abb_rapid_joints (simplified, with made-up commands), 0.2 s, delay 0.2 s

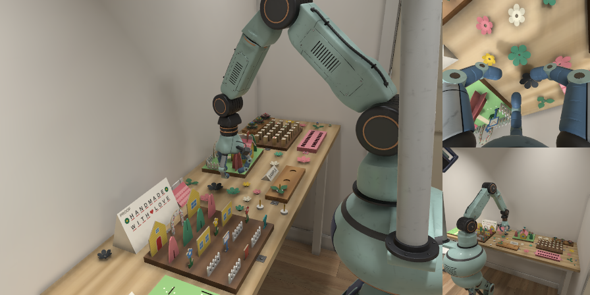R joints 13 34 109 3 30 -48, 448 -107 68, 0 0 -100, 84 53 0, 49, tips 0 -32 133, 28 16 133, -28 16 133. Torso joints 291. Base. Camera -28 827 616, 44 -81 -39, -89 -46 -5
MoveAbsJ [12.9,34.0,109.0,3.0,30.3,-47.7], v10, fine, tool0;
g_MoveTo 48.5;
Set_thumb [0.0,-32.5,132.5];
Set_index [27.7,16.0,132.8];
Set_middle [-28.0,16.2,132.8];
Set_torso [291.4];
Set_base [0.0,0.0,0.0];

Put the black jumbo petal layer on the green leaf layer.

MoveAbsJ [10.3,40.8,97.3,1.9,35.0,-55.1], v300, fine, tool0;
g_MoveTo 48.2;
Set_thumb [0.0,-32.6,132.4];
Set_index [27.8,16.1,132.7];
Set_middle [-27.5,16.1,132.7];
